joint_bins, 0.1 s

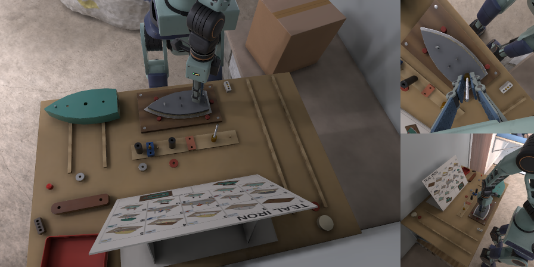R joints -43 27 -51 142 48 28 70, 323 -15 69, 0 0 -100, -88 48 0, 17. Torso joints 382. Base. Camera 795 -154 747, -43 16 -89, 20 98 7

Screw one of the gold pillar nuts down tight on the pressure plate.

127 128 128 128 128 128 130 16 128 128 128 128
